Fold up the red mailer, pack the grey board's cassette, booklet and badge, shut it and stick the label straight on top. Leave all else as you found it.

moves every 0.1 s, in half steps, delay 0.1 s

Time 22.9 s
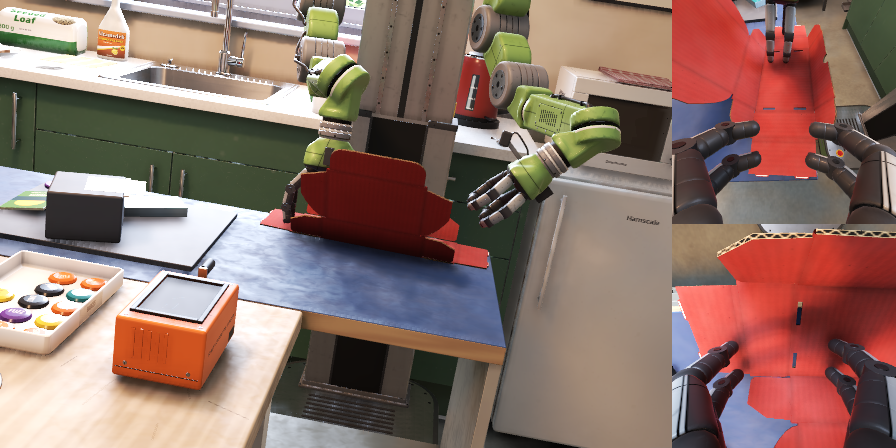C516 R508604605498599483599500488100t519442647i518557646m482557647r482442647e497543691 L574589600430572505516509598047t518532631i518468630m482468631r482531630e599538671

hold
L500502498
Ri500504502 Lr500501500
Lt500509505i500491506m500491506r500510506
Lt500531509i500468511m500468511r500533511
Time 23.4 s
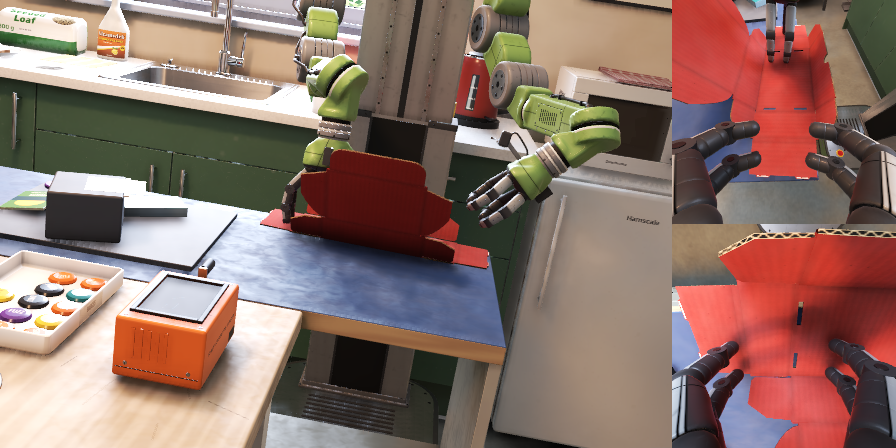C516 R507603605499599483599499488100t519442647i518558647m482557647r482442647e497543691 L574589600431572505516509598050t518533632i518467631m482467632r482533632e599538671

Lt500555503i500444505m500443505r500557505
Lt500554494i500441493m500441493r500559493
Ri500505500 Lt500540488i500460489m500461489r500539489
Lt500520490i500479489m500480489r500520489
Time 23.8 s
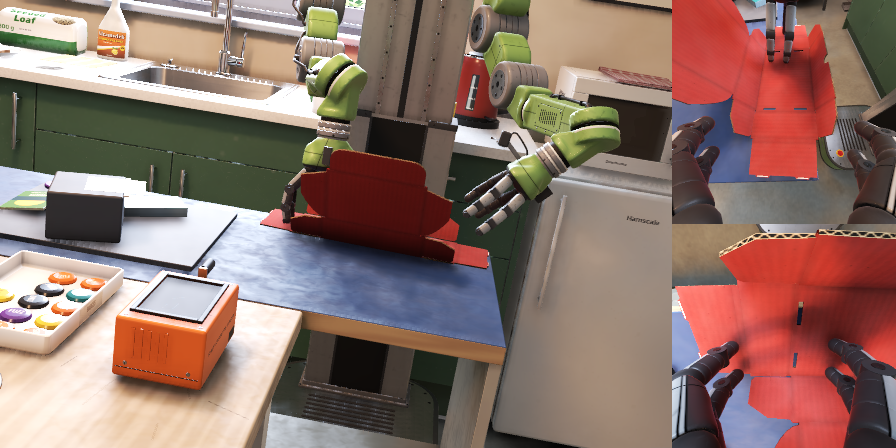C516 R507603605499599483599499488099t519442647i518558647m482557647r482442647e497543691 L574589600431572505516509598126t518593632i518405634m482406634r482595634e599538671

Lt500508495
hold
L500504498503500503500i500499499
L490528492507504513500
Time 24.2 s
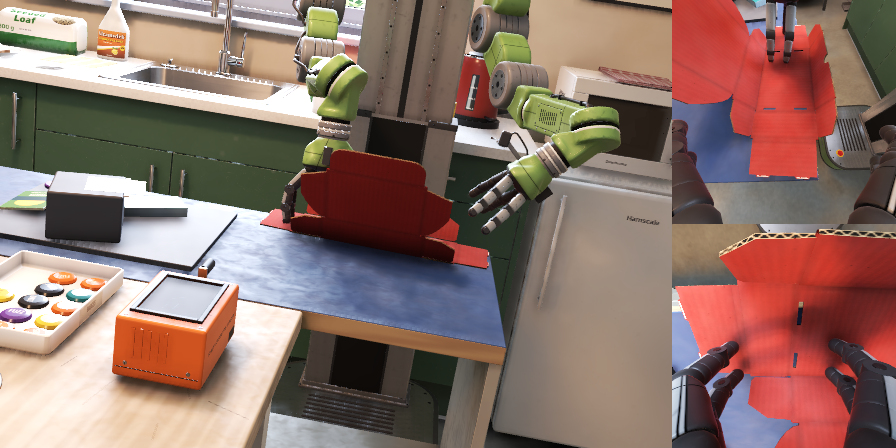C516 R507603605499599483599499488100t519442647i518558647m482557647r482442647e497543691 L574590600430571505516508598126t518601627i518398629m482398629r482602629e599538670

Rt499501501i500504500 L481552488512506524500
L471554492515504527500
L461546501516502525500
Rt500501500 L445530509510500516500
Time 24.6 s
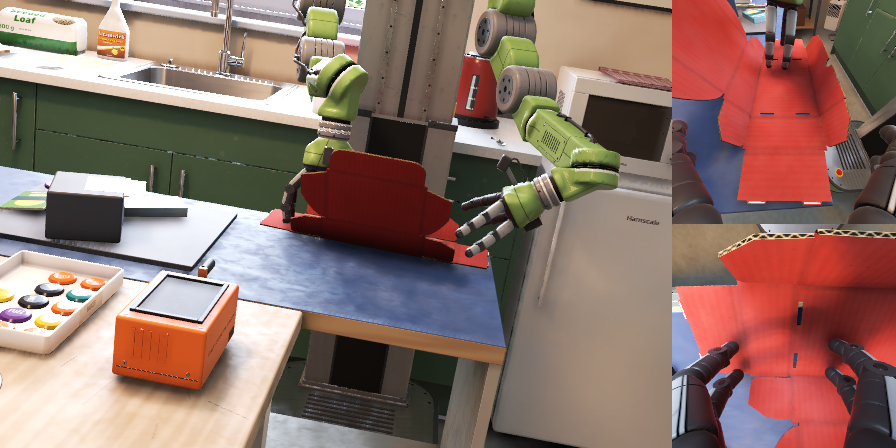C516 R508604605498599483599500488100t518442647i518557646m482557647r482442647e497543691 L567600599418556515519501598126t518601627i518398629m482398629r482602629e601539660

L439516511504500507500
Rt500502500 L459506508
hold
Rt500502500
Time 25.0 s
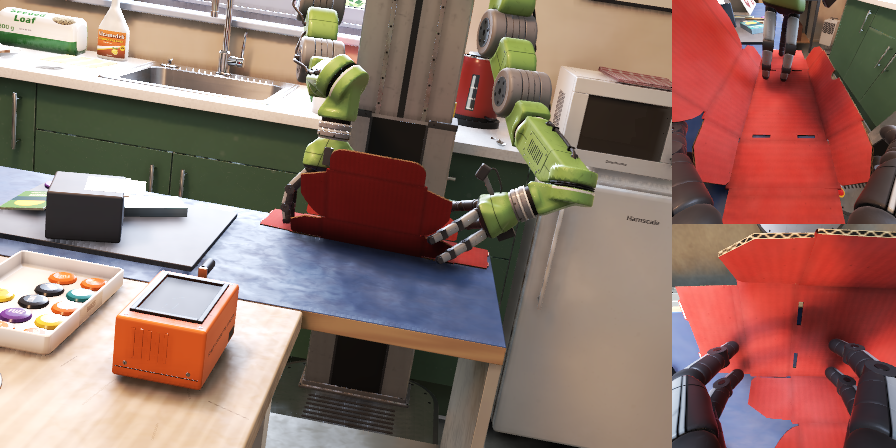C516 R507604605498599483599500488100t518442647i518558646m482557647r482442647e497543691 L559602601417553516519500598126t518601627i518398629m482398628r482603628e599541661

L500502500
hold
Lt500497503i500504503m500504503r500496503
Lt500488511i500513510m500513510r500487510
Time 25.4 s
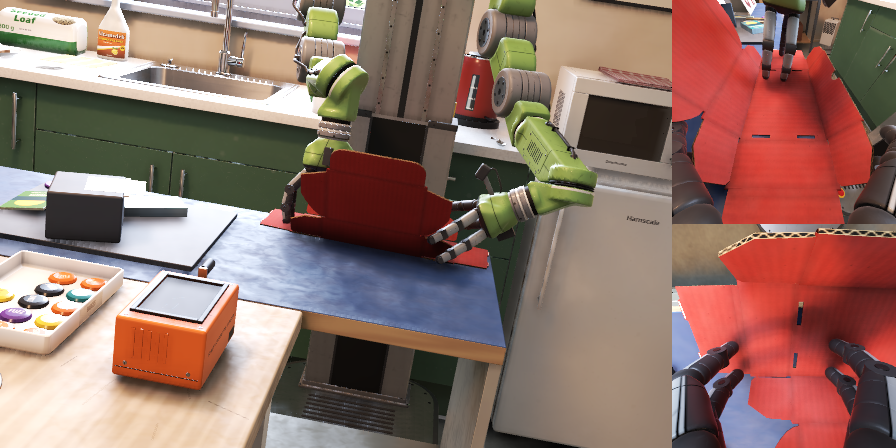C516 R507604605498599483599500488100t518442646i518558646m482557647r482442647e497543691 L559602601417553516519500598126t518600627i518398629m482398629r482602628e598541661

Lt500479516i500522515m500522515r500477515
Lt500477516i500524515m500525516r500475516
Rt500502501 Lt500483510m500520511r500481511
Li500514507r500489506
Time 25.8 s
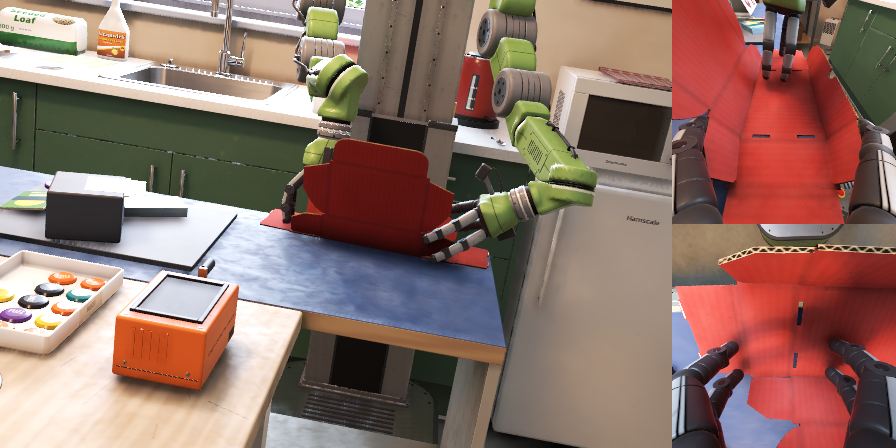C516 R507604605498599483599500488100t518442646i518558646m482557647r482442647e497543691 L559602601417553516519500598126t518579644i518418643m482421644r482579644e599541661

Lt500494503i500511505m500507503r500493503
Lt500495502i500509504r500495502
Li500508504m500501501
Ri500504502 Lt500496501i500507503m500499500
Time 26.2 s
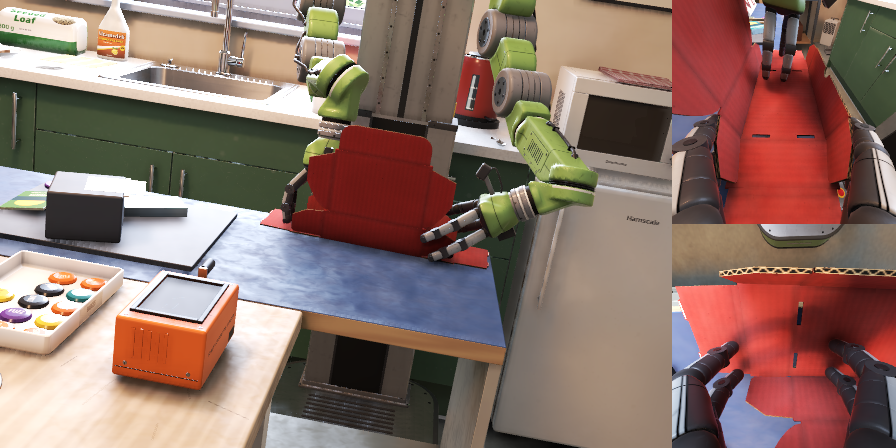C516 R507604605498599483599500488100t518442647i518558646m482557647r482442647e497543691 L559602601417553516519500598126t518574646i518426646m482427647r482573647e599541661

hold
Lr500501500
L498502499r500502499
Lt500499501i500503501
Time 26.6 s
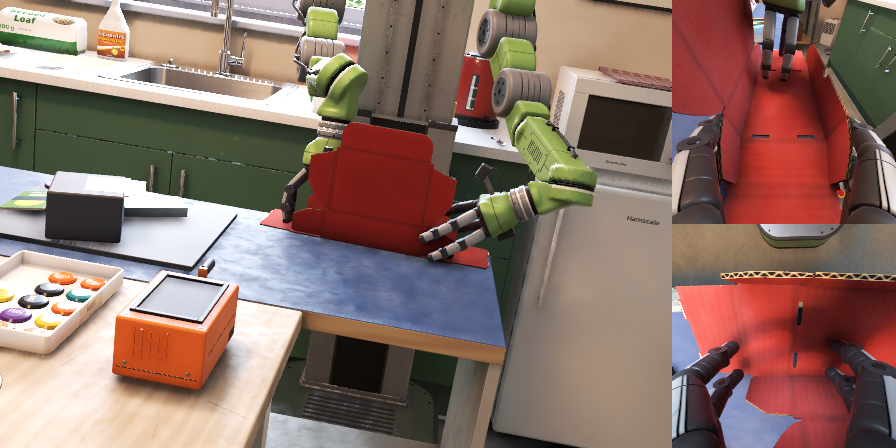C516 R507603605499599483599499488099t518442647i518558647m482557647r482442647e497543691 L559602601417553516519500598126t518573647i518428648m482426647r482573647e599541661

Ri500504500 L498502499
L482502502502500508500i500502500
Rt500503500 L462502505504498516500i500501500
L466502504503498514500
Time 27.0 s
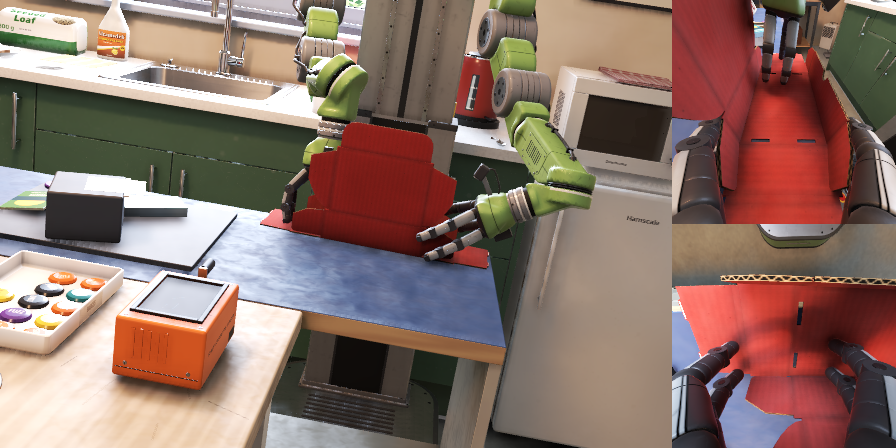C516 R507603605498599483599499488100t518442647i518558647m482557647r482442647e497543691 L555602602414548517518499598126t518573647i518428647m482426647r482574646e598541661

L484500502t500499501i500500501
L494500499i500500501
Rt499503501 Li500500501r500499501
Lt500499500i500501500
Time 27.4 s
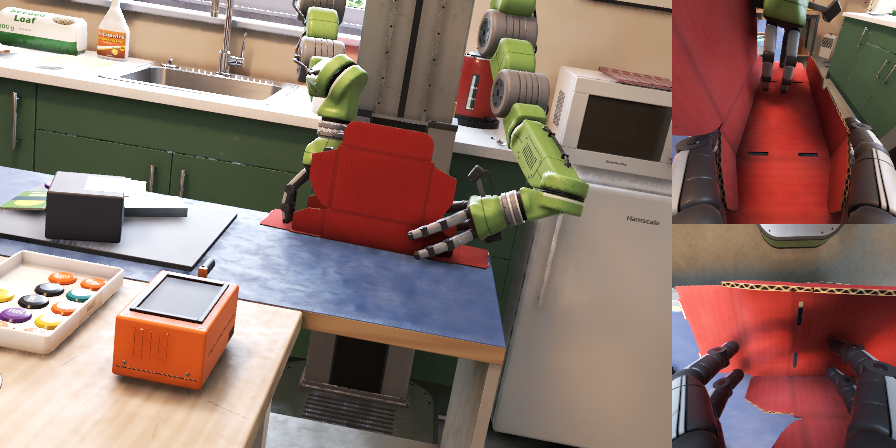C516 R507604605499599483599499488100t519442646i518558647m482557647r482442647e497543691 L554601602412545516518499598126t518574647i518426647m482426647r482575646e598542661

hold
hold
hold
Rt500503500i500503500 Lm500500499r500501499
Lm500498498r500503498
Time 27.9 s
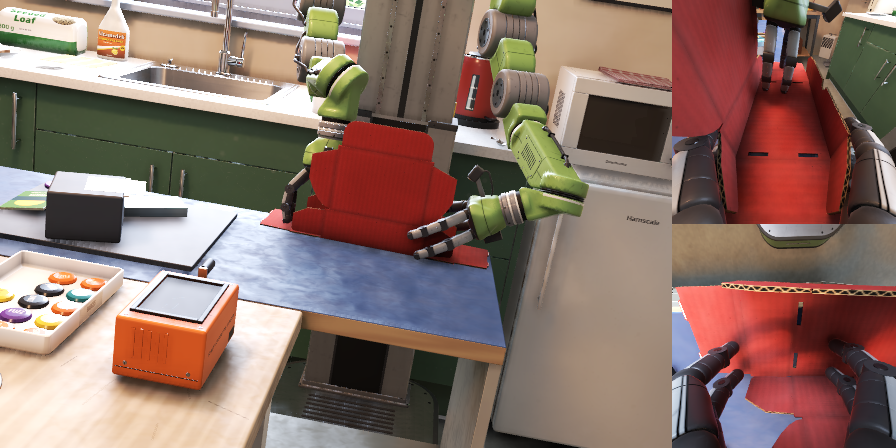C516 R507604605498599483599500488099t518442647i518558647m482557647r482442647e497543691 L553601602412545516518499598126t518573647i518427647m482426647r482574647e598542661

hold
Ri500503501
Lr500500499
hold
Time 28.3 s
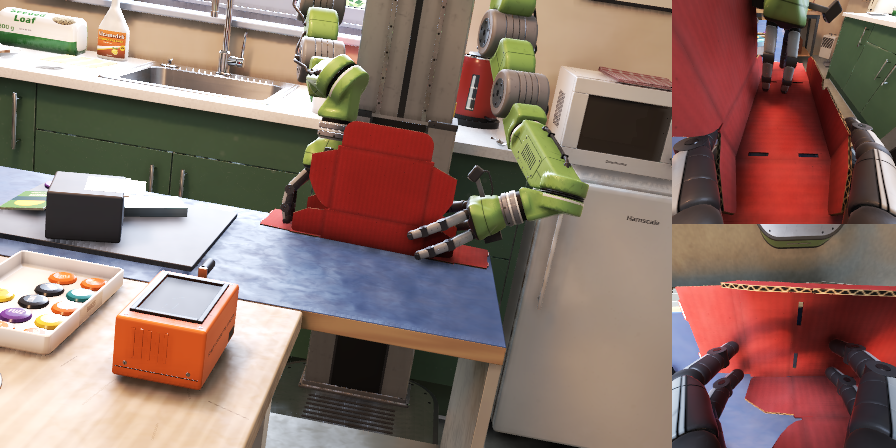C516 R507604605498599483599500488100t518442646i518558646m482557647r482442647e497543691 L553602602412545516518499598126t518574647i518427647m482424645r482577645e598542661

Rt500503501
Ri500503502
hold
hold
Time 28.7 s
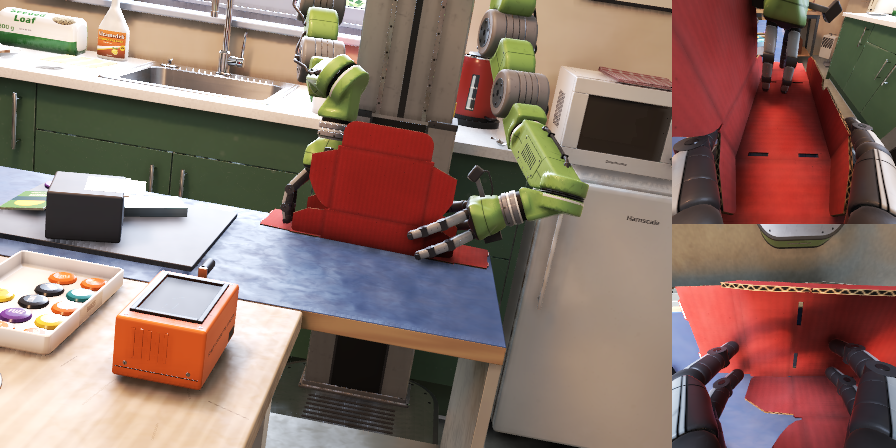C516 R507604605498599483599500488100t518442647i518558646m482557647r482442647e497543691 L553602602412545516518499598126t518574647i518426647m482424645r482576644e598542661

Lm500506501r500493502
Lm500506502
Ri500503501
Lt500498501i500502501m500500501r500499501
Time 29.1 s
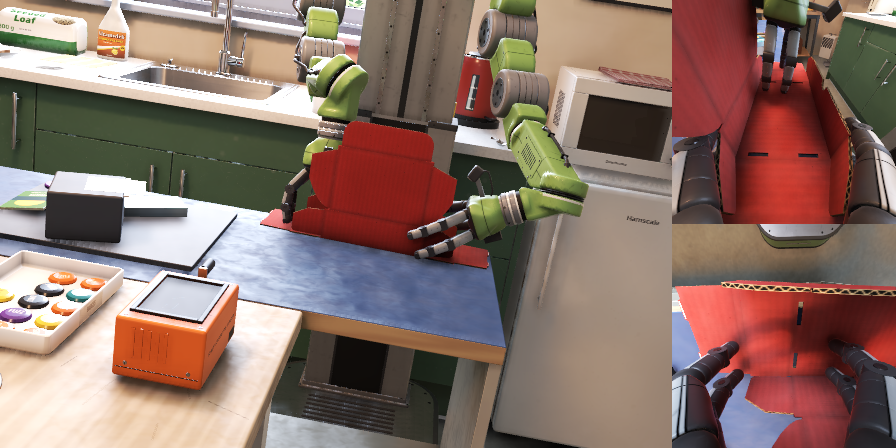C516 R507604605498599483599499488099t518442647i518558647m482557647r482442647e497543691 L553602602412545516518499598126t518574647i518426647m482428646r482571646e598542661

Li501503501m500499500r500502500
Lm499498499r499502499
Li500502500m499499499r499501499
hold
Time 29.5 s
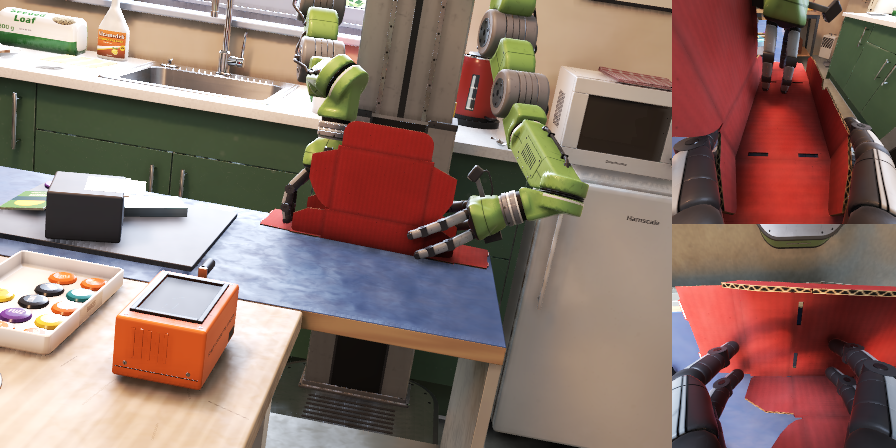C516 R507604605498599483599499488099t518442647i518558647m482557647r482442647e497543691 L553602602412545516518499598126t518573647i518428647m482427645r482572645e598542661

hold
Rt500504500
Lm500506501
Lm500507502
Ri500502501
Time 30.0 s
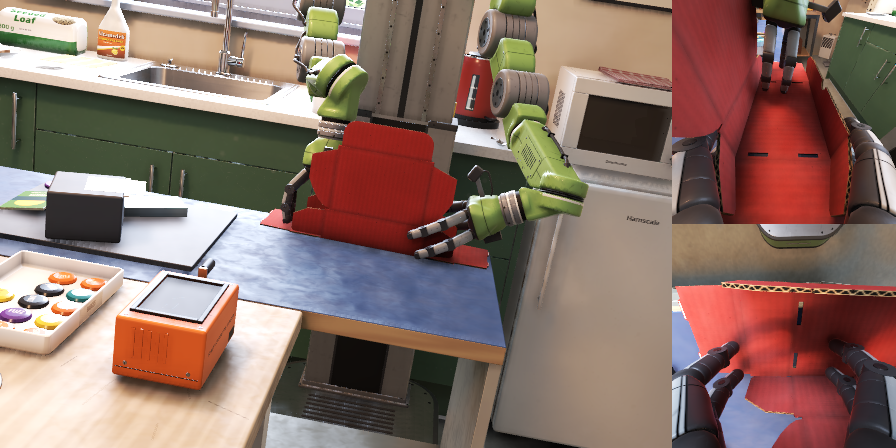C516 R507604605499599483599499488099t518443646i518558647m482557647r482442647e497543691 L553602602412545517518499598126t518573647i518428647m482430646r482573645e598542661

Li500501500m500501500r500499500
Rt501503501 Lt500498501i500502501m500498500
hold
hold
hold
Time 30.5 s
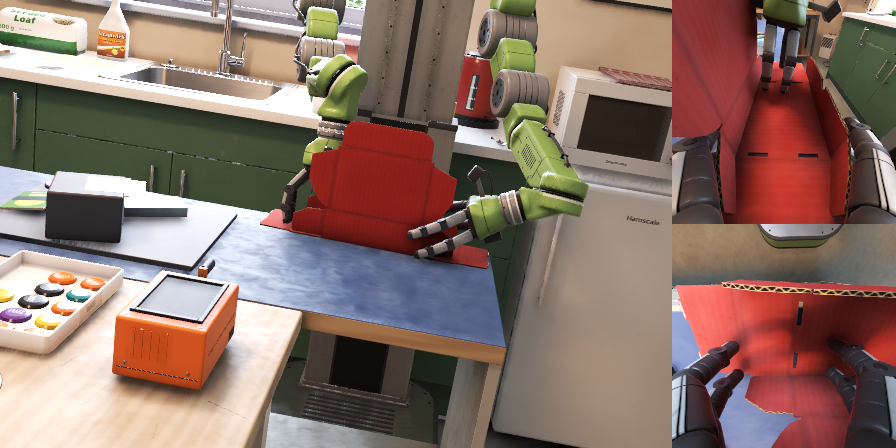C516 R507604605498599483599500488099t519443647i518558647m482557647r482442647e497543691 L553602602412545517518499598126t518573647i518428647m482429646r482572645e598542661

Rt500503501
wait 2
R501514504499508506500t500501501i500504501m500502500r500498500
R502498501499514506500i500505501
R508462498499510506500t500499500
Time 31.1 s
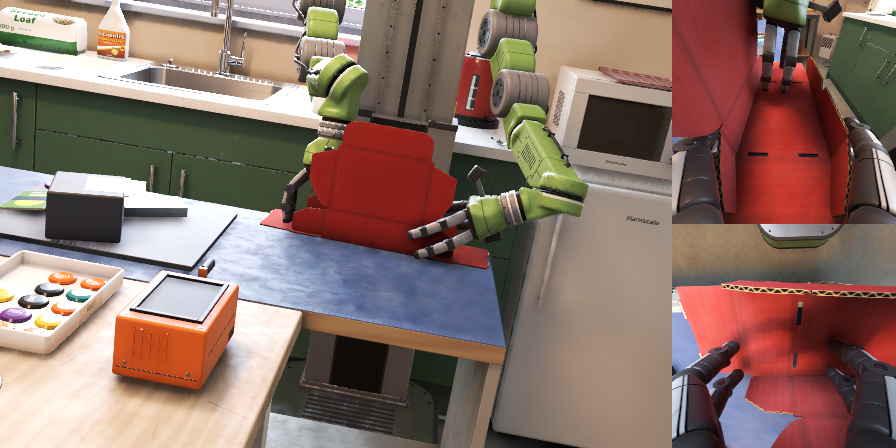C516 R508603605498599484599500485098t519443648i518557647m482558647r482442647e497543691 L553602602412545517518499598126t518573647i518429647m482429646r482572645e598542661

R518424498t500498499
R534414506498500500500t500497499i500499499
R550422513499500496500i500497499 Lr500499500
R557428515501498494500 Lr500498500
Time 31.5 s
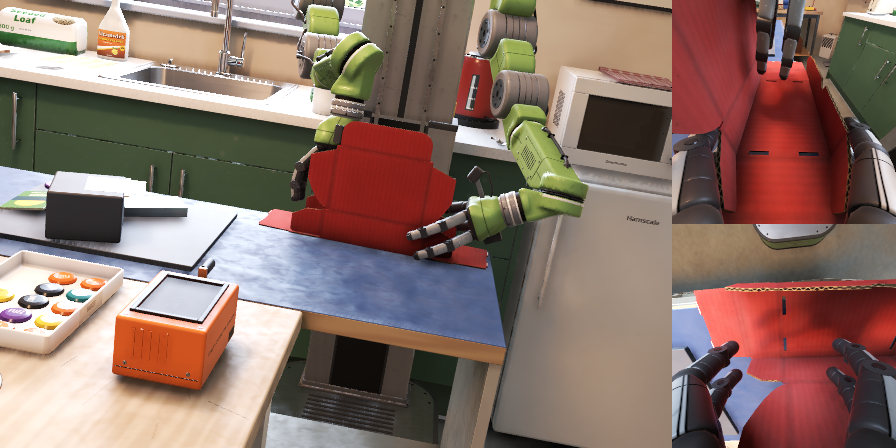C516 R513589605496598483598501482104t519441647i518561647m482559647r482441647e499538690 L553602601412545517518499598126t518572648i518429647m482429646r482572645e598542661

R557430515500498492500 Lm500502501r500497501
R557430513500498490500 Lm500503501r500496501
R550434504500498492500 Lm500504501r500496501
R528452464
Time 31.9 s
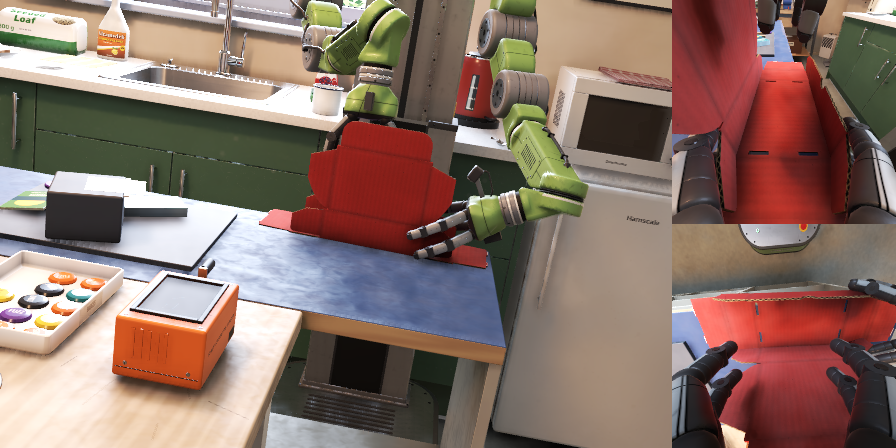C516 R526574607502598482598495483103t519441647i518559647m482559647r482441647e501534688 L553602602412545517518499598126t518572648i518429647m482431647r482569645e598542661

R506476420
R491502403500500498500
R482522416
R470518487 Li500503501
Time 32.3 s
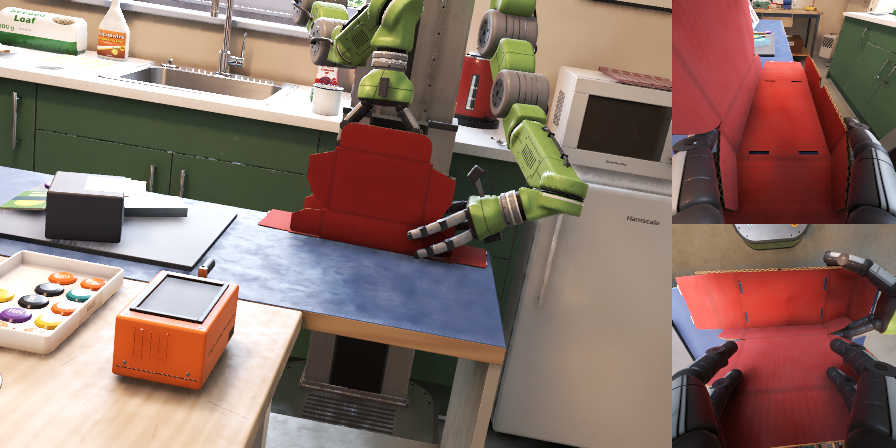C516 R527571591503598483598494483103t519441647i518559647m482559647r482441647e504530672 L553602601412545516518499598126t518572648i518427646m482433647r482569645e598542661

R457508560e474516562 Li499506502m500498500
R442508592e468518590 Li499507502m500495498r500496501e500506500
R440510584 Li499505502
R461510551 Li499502501m500503501
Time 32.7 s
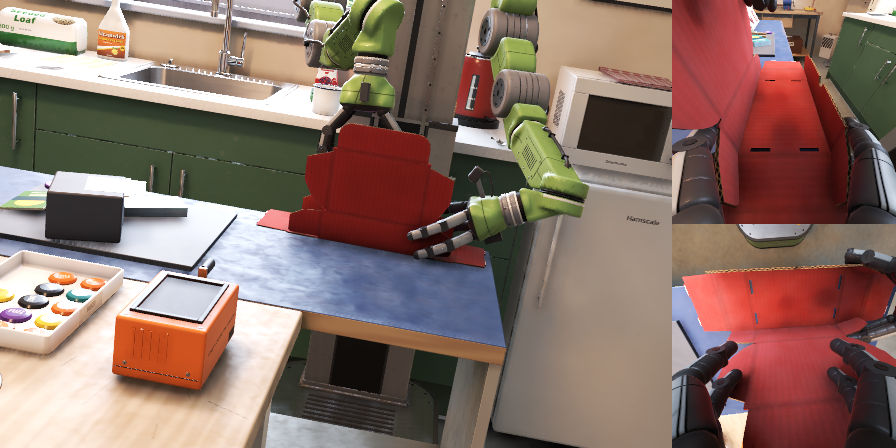C516 R518573602504598482598493483103t519441647i518559647m482560647r482441647e498534688 L553602602412545517518499598126t518572648i518430647m482431646r482568646e598542661

R485504514 Li499500501
hold
hold
hold
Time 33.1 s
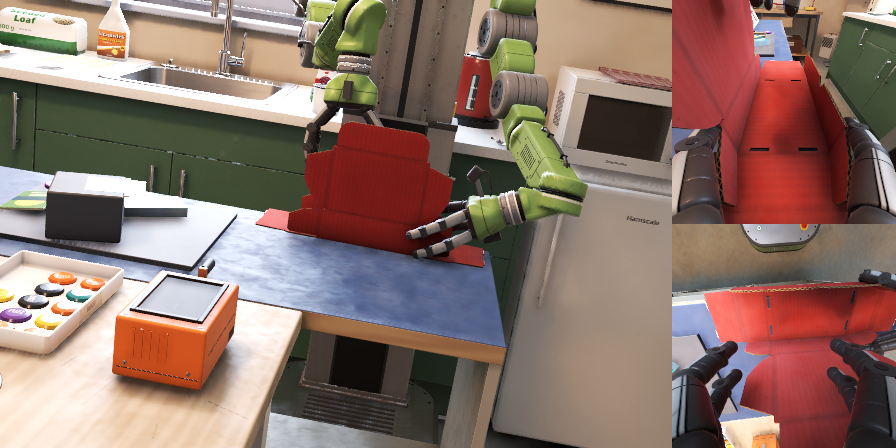C516 R514574605504598482598493483103t519441647i518559647m482560647r482441647e498534689 L553602601412545517518499598126t518572648i518429648m482433647r482568646e598542661

hold
R498498509
R498498509
hold
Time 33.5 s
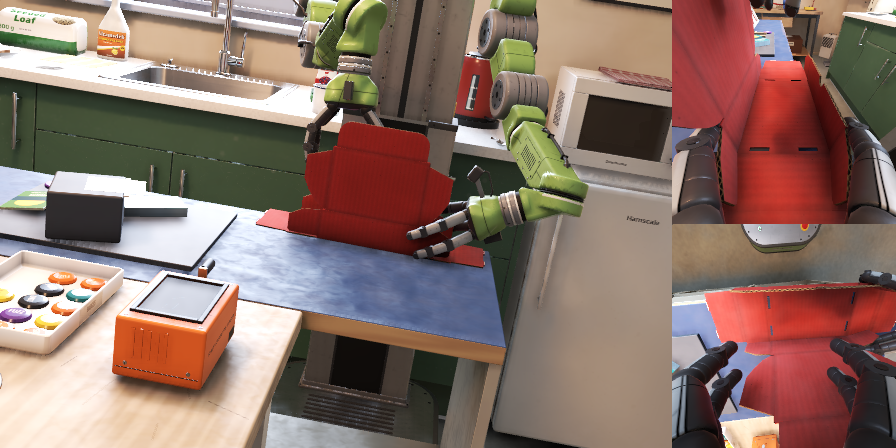C516 R514574606504598482598493483103t519441647i518559647m482560647r482441647e498534690 L553602602412545516518499598126t518572648i518429648m482433647r482568646e598542661

hold
R485520499501498504500t500502500i500498500m500499500r500501500
R472542494502498508500t500503500i500496500m500497500r500504500
R465560492501500512500t500508500i500489501m500489501r500511501
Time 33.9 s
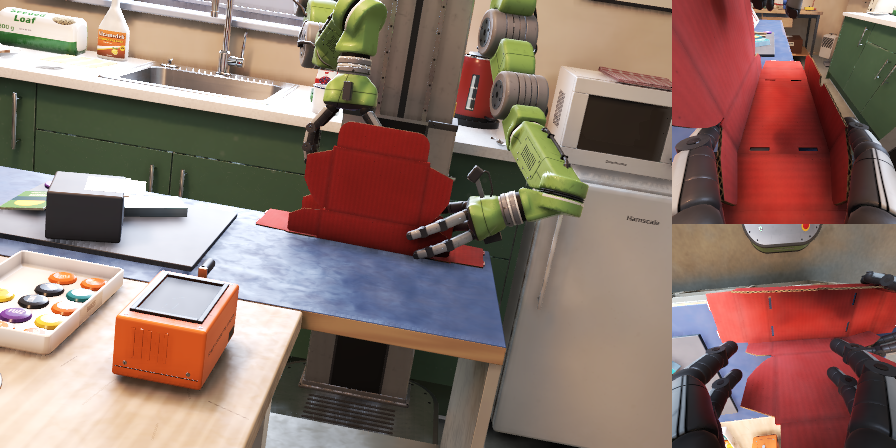C516 R512577606502598483599495484101t519441647i518559647m482559647r482441647e497535690 L553602602412545516518499598126t518572648i518429648m482433647r482568646e598542661

R465574492501500514500t500501500i500497500m500498500r500502500
R474584496i500502500m500501500r500498500
R487584499499500502500
R496572501t500498500
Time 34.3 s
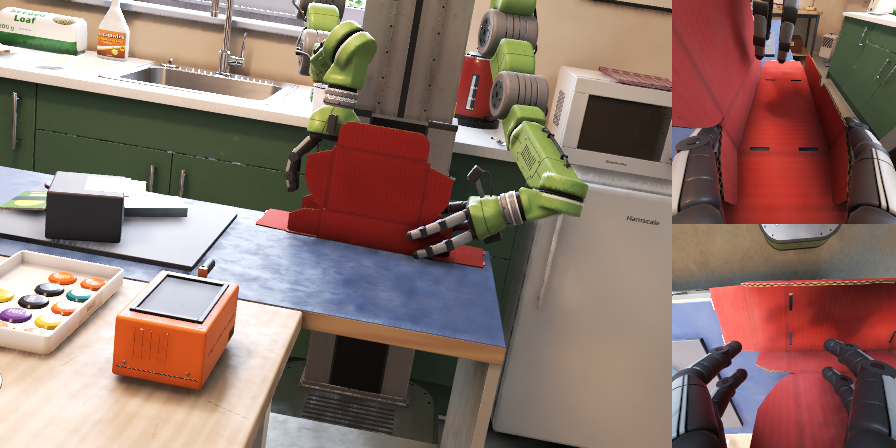C516 R506594604495599484599503484095t519444647i518555647m482556647r482444647e497541690 L553602601412545516518499598126t518572648i518429648m482433647r482568646e597542661

R499556502
R499540502
R501528504
R499522504
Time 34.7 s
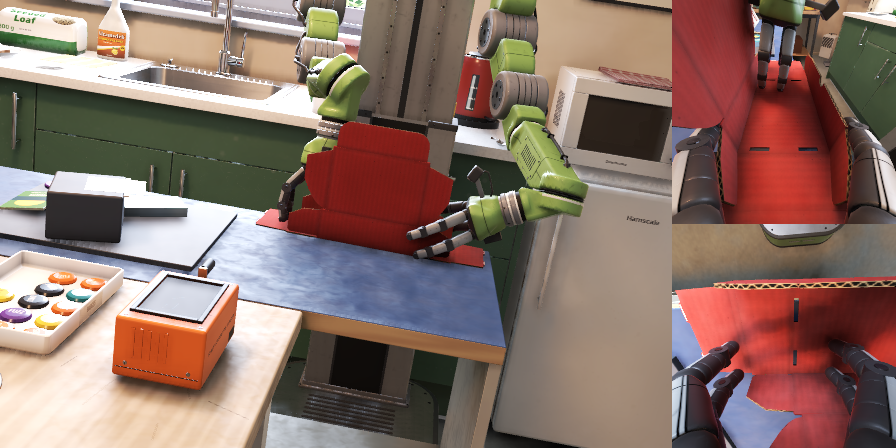C516 R506603603496598483599501484099t519442647i518557646m482557647r482443647e497543690 L553602602412545516518499598126t518572648i518429648m482433647r482567646e598542661

hold
R497520505 Lr500497501
Ri500501502
Lt500503499i500496499
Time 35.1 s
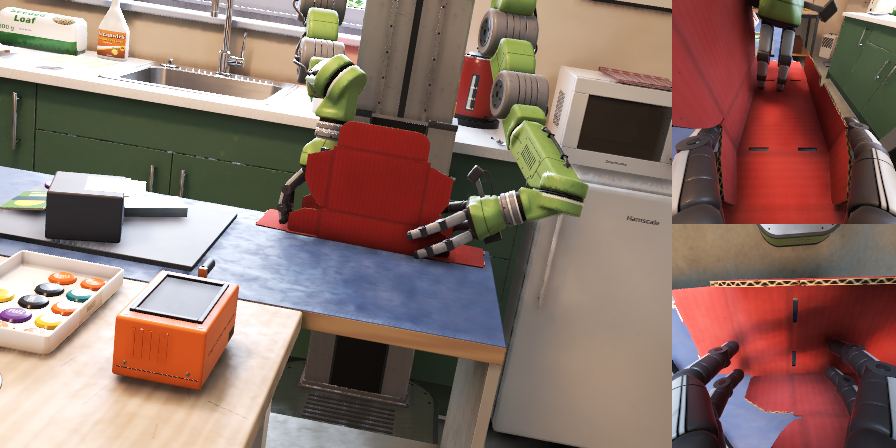C516 R506604603497599483599500484099t519442647i518557645m482557647r482443647e497543690 L553602602412545516518499598126t518572648i518429648m482432647r482566646e598542661

Ri500502502 Lt500505498
Lt500506497
Lt500505498i500497499
Rt499500500 Lt500499500i500499500
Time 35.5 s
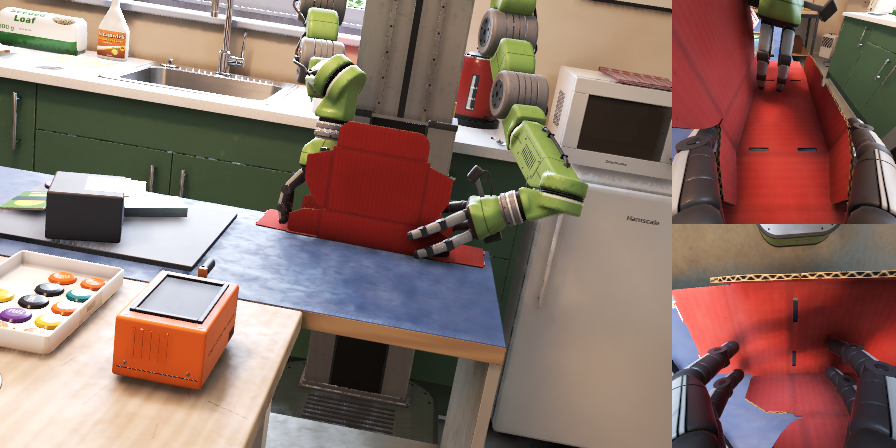C516 R506604603498599483599500484099t519442647i518557646m482557647r482443647e497543690 L553602602412545516518499598126t518578645i518424646m482432647r482567646e598542661

Li500501500
hold
hold
Rt500501500i500503502
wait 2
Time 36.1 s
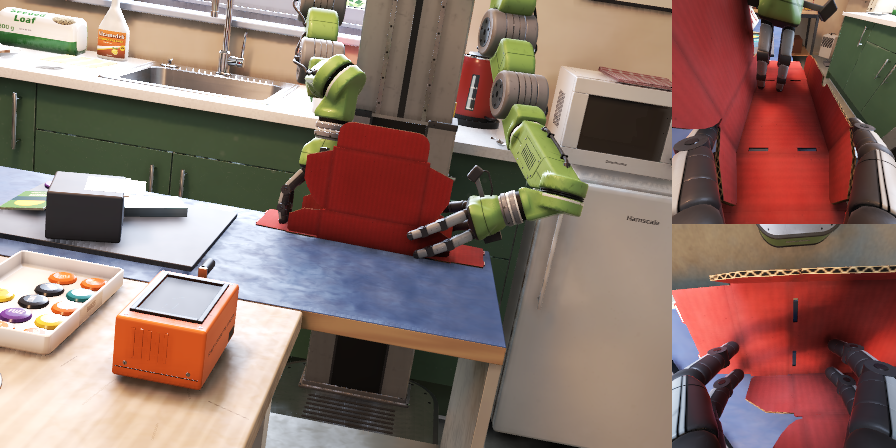C516 R506603603498599483599499484099t518443647i518557647m482557647r482443647e497543690 L553602602412545517518499598126t518576646i518425646m482432647r482567646e598542661

L494500501
L488500501500498500500
L484500502500496500500
L482500502500496500500
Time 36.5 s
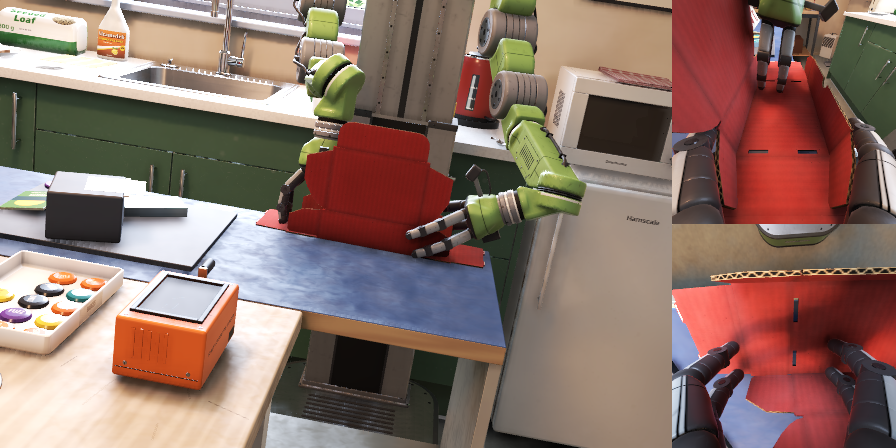C516 R506603603498599483599499485098t518443646i518557647m482557647r482443647e497543690 L552601602412545515517500599126t518576646i518424646m482432647r482567646e597543662

L486502503t500496502i500501501
Ri500504500 Lt500494503i500503502
Lt500492504i500504503
Lt500493504i500505503
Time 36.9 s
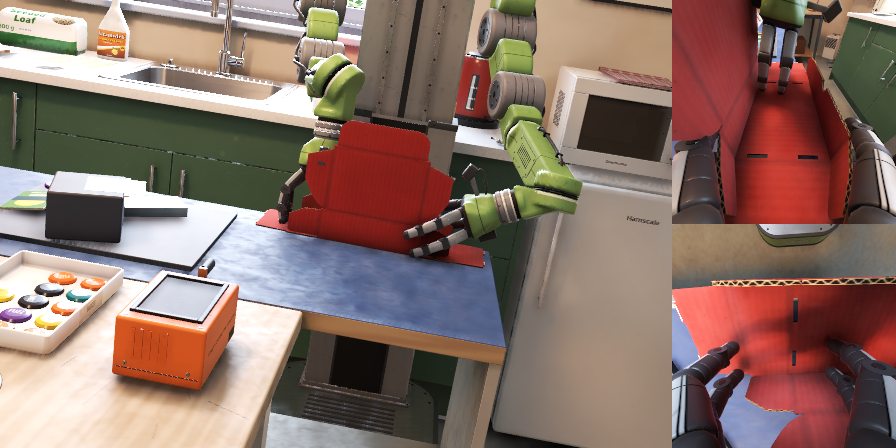C516 R506603603498599483599499485098t518443646i518557647m482557647r482443647e497543690 L551601602412545514516499599126t518572648i518424647m482432647r482567646e597543663

Ri500504500 Li500505503
Lt500499501i500502501
Rt501500500i500505500
hold
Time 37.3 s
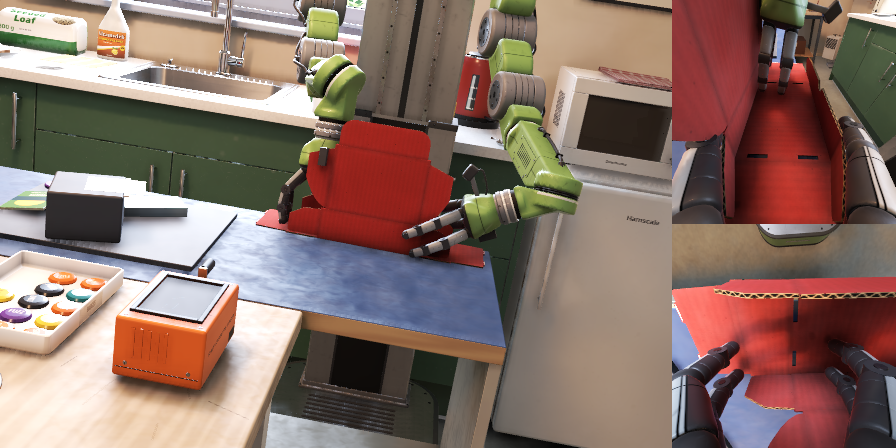C516 R506604603498599483599500485098t518443646i518557646m482557647r482443647e497543690 L551601602412545514515499599126t518570649i518426648m482432647r482566646e597543663

Lt500503499i500499500m500502500r500494501
Ri500505501 Lt500504498i500500501m500506501r500489502
Lt500505498
hold
Lt500499500i500503501
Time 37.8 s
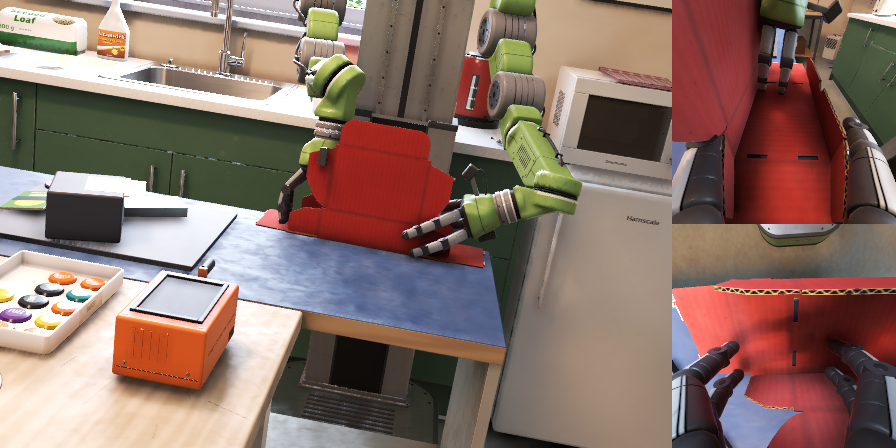C516 R506604603498599483599499485098t519443646i518557647m482557647r482443647e497543690 L551602602412545514515499599126t518575648i518425648m482433647r482565646e597543663

Rt500499501 Lt500497501r500491502
Li500503501
L494500499
hold
Ri500506501
hold
Rt499499499i500507500
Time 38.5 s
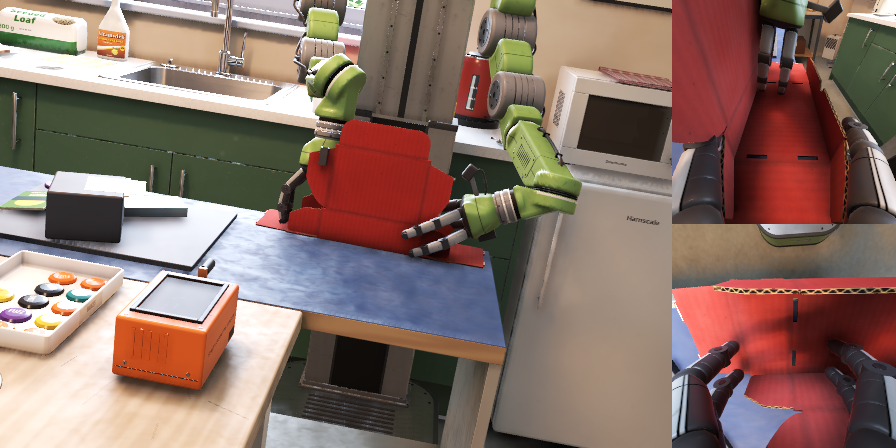C516 R506603603498599483599500485098t519443647i518556647m482557647r482443647e497543690 L551601602412545514516499599126t518573648i518427648m482433647r482565646e597543663

hold
Lt500507497i500494497
Rt500501500 Lt500512494i500490495
Lt500513493i500489494
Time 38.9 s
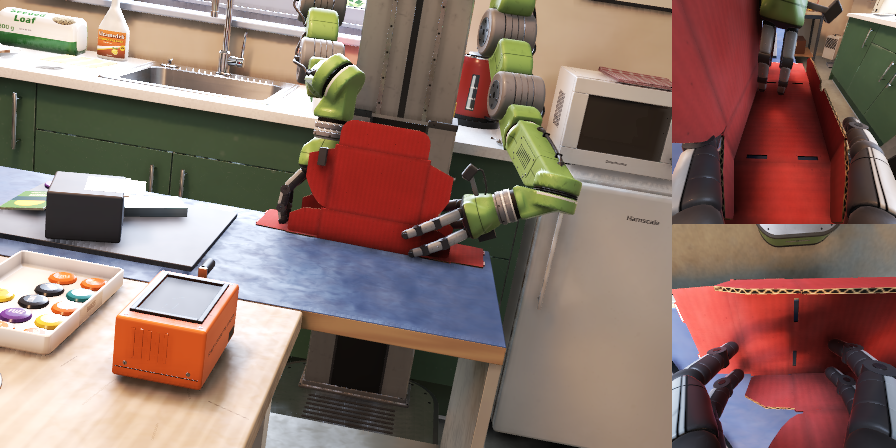C516 R506604603498599483599499485100t518442646i518557647m482557647r482443647e497543690 L551602602412545514516499599126t518579646i518422646m482433647r482565646e597543663

Lt500504498i500491495
Lt500497501i500496498
Lt500495503i500503502
Lt500496502i500506504
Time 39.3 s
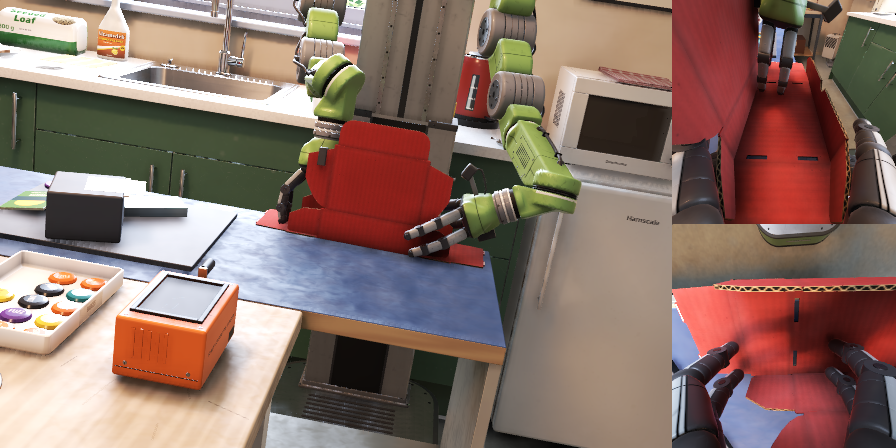C516 R506604603498599483599499485100t518442646i518558647m482557647r482443647e497543690 L551601602412546514516499599126t518581644i518414642m482432647r482565646e596543663

Rt501501500
Li500505503
Li500502501
Li500497498
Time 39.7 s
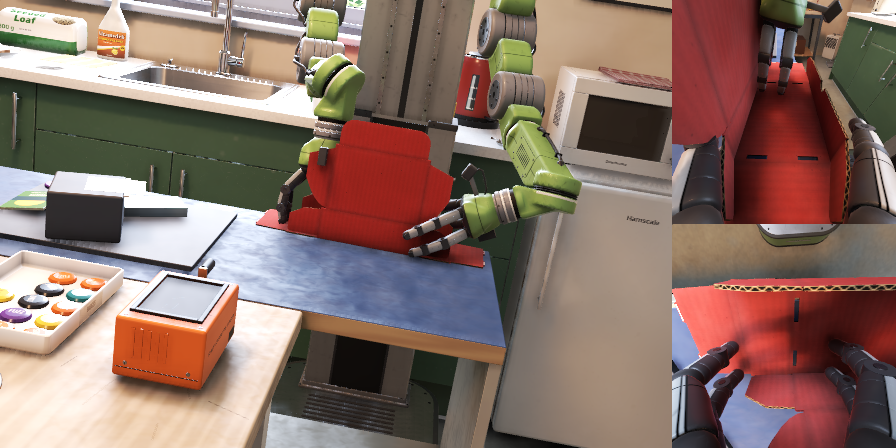C516 R506604603498599483599499485099t519442646i518558647m482557647r482443647e497543690 L551601602412545514516499599126t518580645i518418645m482433647r482565646e597543663

Li500496497
hold
Li500496497
Ri500506500 L496502501500500508500i500496497
L498502500502500516500
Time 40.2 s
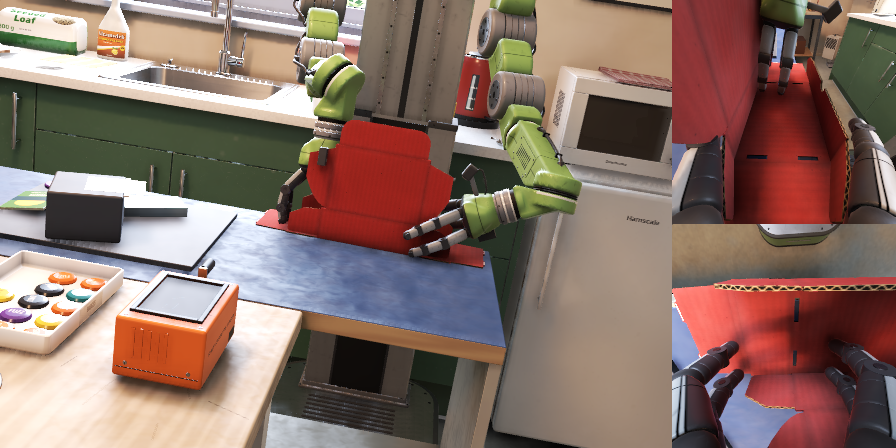C516 R506604603498599483599499485099t519442646i518558647m482557647r482443647e497543690 L551601602411543514515500599126t518580645i518417644m482433647r482565646e597543663

Rt500501501 L500504500502502518500i500500501
L500504500502500516500i500498499
L500502500503500512500
hold
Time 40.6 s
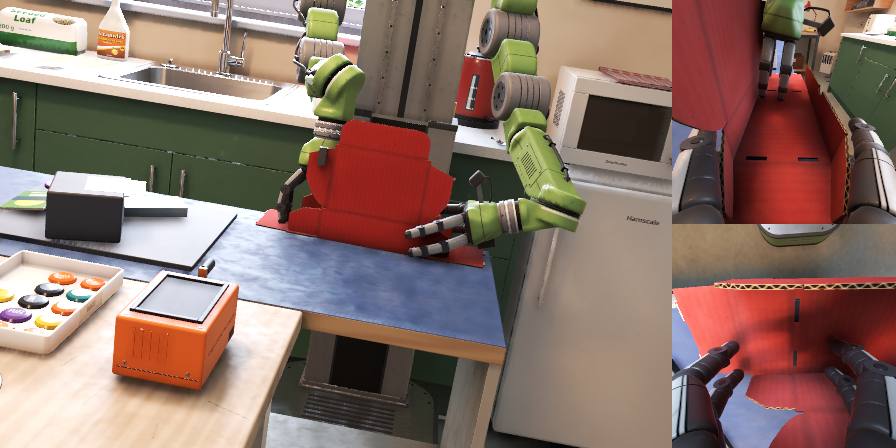C516 R506603603498599483599500485099t519443647i518558647m482557647r482443647e497543690 L551601602407533515516500599126t518580645i518416643m482433647r482565646e598543658

hold
R501512506t500499500i500508499m500502500r500498500
R501498506t500498500i500509499
R509464502
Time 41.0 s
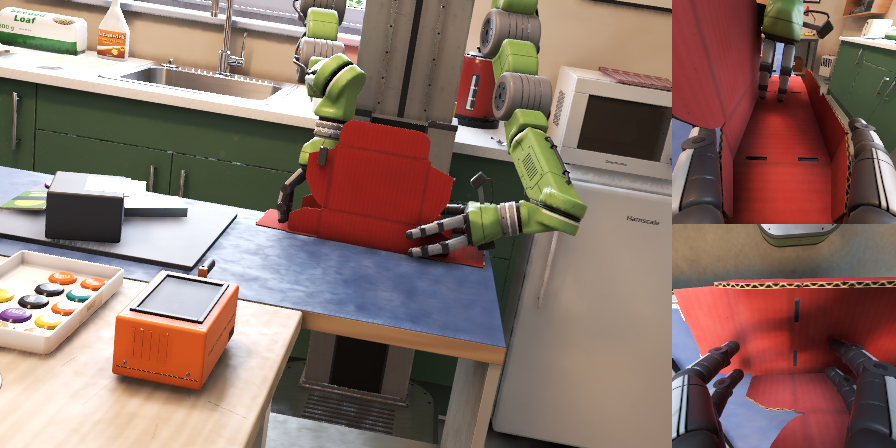C516 R506603604497599484599501484104t519442647i518562646m482558647r482442647e497543690 L551601602407532515516499599126t518580645i518416643m482432647r482565646e599543658

R518424500i500504500
R535414508498500500500i500496501
R549424515499500494500i500494501
R556428519500498492500 L498500511500498500500
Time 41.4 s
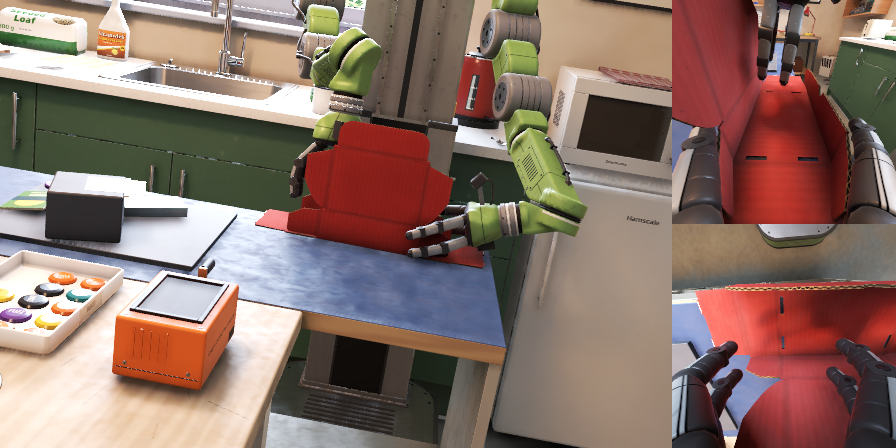C516 R513587605497598482599500484106t519441647i518563647m482559647r482441647e498539690 L551601602407532516516499599126t518580645i518416643m482432646r482565646e599543658

R559428523500496492500i500497500 L499500515500496500500
R558428527500494492500 L500500518
R554434520500494492500i500499500 L500500518500496500500
R534452477501496494500e514468464 L500500518e499506515
